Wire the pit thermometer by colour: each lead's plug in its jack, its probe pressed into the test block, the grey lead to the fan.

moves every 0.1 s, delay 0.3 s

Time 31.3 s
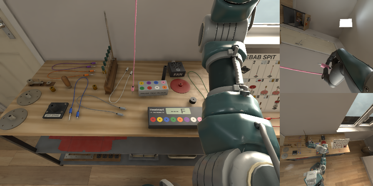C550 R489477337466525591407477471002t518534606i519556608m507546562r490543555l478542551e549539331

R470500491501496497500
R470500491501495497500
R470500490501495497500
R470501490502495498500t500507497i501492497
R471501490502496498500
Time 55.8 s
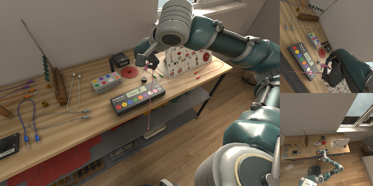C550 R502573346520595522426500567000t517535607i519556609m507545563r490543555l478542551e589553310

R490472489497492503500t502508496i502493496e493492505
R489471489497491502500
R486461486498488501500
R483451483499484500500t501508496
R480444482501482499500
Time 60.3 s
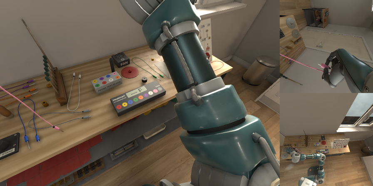C550 R401498308461557572412501452001t517534607i519556609m507545562r490543555l478542551e501512318

R499501497
hold
R500500498
hold
hold
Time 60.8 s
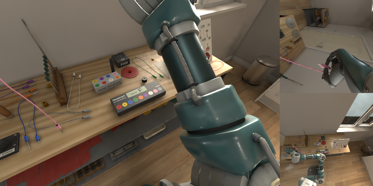C550 R401498308461557572412501452001t517534607i519556609m507545562r490543555l478542551e501512318

hold
hold
hold
hold
hold
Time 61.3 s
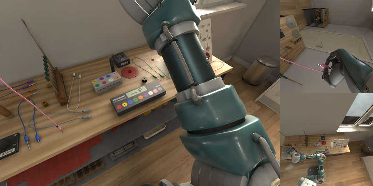C550 R401498308461557572412501452001t517534607i519556609m507545562r490543555l478542551e501512318

hold
hold
hold
hold
R502501500
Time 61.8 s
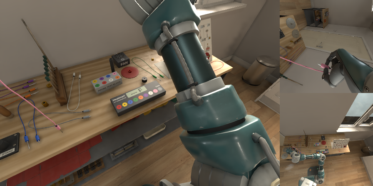C550 R401498308461557572412501452001t517534607i519556609m507545562r490543555l478542551e501512318

R506501503500501500500
R512502507500503500500
R517503509500504500500t502508496m500500501
R522506513499506500500
R526509517498507500500
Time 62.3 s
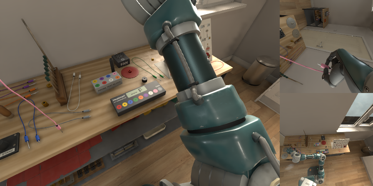C550 R403498309462557572412501453001t517534607i519556609m507545562r490543555l478542551e502512319

R530513521497508499500e526508512
R532516524495509498500t501509495e529509512
R534521527493510497500
R534525528492511497500t501508496
R533529529492510497500
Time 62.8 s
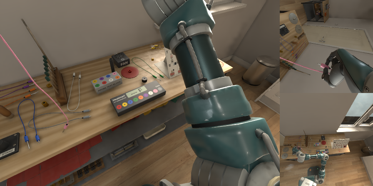C550 R416503318470560574407499463001t518534607i519556609m507545563r490543555l478542551e512515324

R532532528491510497500
R530535528492509497500
R528537527493508498500
R527539527494508498500
R528540526495508499500e534527505
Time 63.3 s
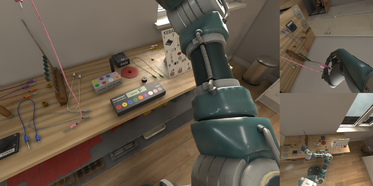C550 R433517333485571569402499480001t518534607i519556609m507545563r490543555l478542551e527524329

R528540525498507499500e536525502
R528540524499507500500
R528541524500509500500
R528541524500510500500
R529541523500512499500
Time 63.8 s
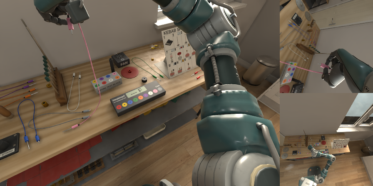C550 R448538346495576564400500493001t518534607i519556609m507545563r490543555l478542551e543537332

R530540522500514499500
R531540520500516499500
R532539519501518500500
R533539519500519500500
R534539519500521500500
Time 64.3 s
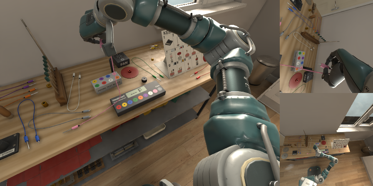C550 R465560360510577563401500516001t518534607i519556609m507545563r490543555l478542551e561551329

R534539518501522499500e517511492
R534539516502522499500
R535538514502521498500
R536538512502520498500
R537538511504520497500
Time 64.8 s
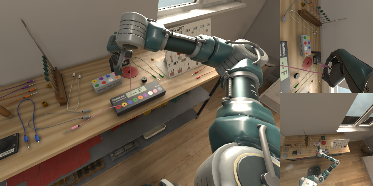C550 R481578368530576557412500547001t518534607i519556609m507545563r490543555l478542551e568556325

R538539508505520496500
R539538506505520495500t501509495
R539538504505519494500t501511494i501490494
R537537503504518493500t501508496i500492496e504509496
R535536502504517493500e503508497
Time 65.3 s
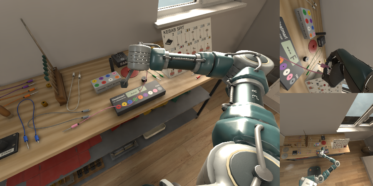C550 R501597374551572547433500574001t518534607i519556609m507545563r490543555l478542551e574562322

R531534502504515494500t502509495i502492495
R526532501503512494500t501508496
R521527500502510495500i502492496
R516522500502508496500
R510518500501505498500
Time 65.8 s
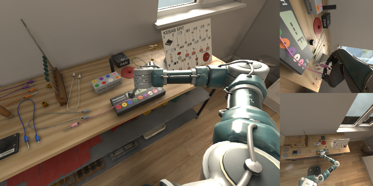C550 R520618375571562532459500591001t518534606i519556609m507545563r490543555l478542551e576569319

R506513499500503499500
R503508499
R501505499
hold
hold
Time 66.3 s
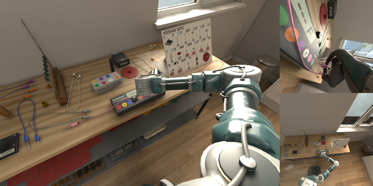C550 R526626375576559526467500595001t518534607i520556609m507545563r490543555l478542551e575572319

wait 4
R499498499
hold
hold
hold
R499500499
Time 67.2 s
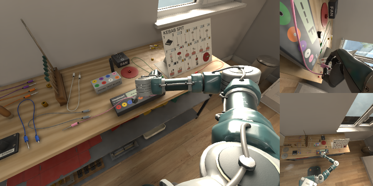C550 R526627376576559526467500594001t518534607i520556609m507545563r490543555l478542551e575573319

R498502499501500500500
R498503499
R497504499
R497504498
R496505498
R496505498
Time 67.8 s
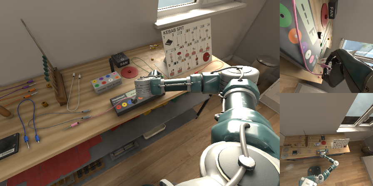C550 R525628376576559527467500594001t518534607i520556609m507545563r490543555l478542551e574573320

R496505499
R496504498
R497503498
R497503498
R498503499
